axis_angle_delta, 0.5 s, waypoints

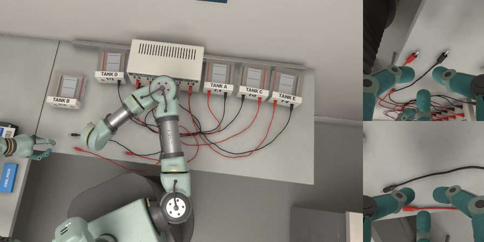R 427 -19 105, 30 16 -94, -95 -5 -31, 25, tips 0 -20 147, 18 11 147, -18 10 146. L 472 174 104, -5 -50 -87, 91 34 -25, 25, tips 0 21 147, 18 -10 147, -18 -10 147. Base. Camera 71 -247 1242, 23 -10 -97, -42 -91 0

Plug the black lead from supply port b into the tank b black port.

right position: 0.0 0.0 0.0; rotation: 0.07 -1.00 0.03 0.1; gripper: 2.5; thumb: 0.0 0.0 0.0; index: 0.0 0.0 0.0; middle: -0.1 0.0 0.1
left position: 0.1 0.0 0.0; rotation: 1.00 0.06 -0.03 0.1; gripper: 2.6; thumb: 0.0 0.0 0.0; index: 0.1 0.0 0.0; middle: 0.0 0.0 0.0
base: 1.7 3.7 7.9
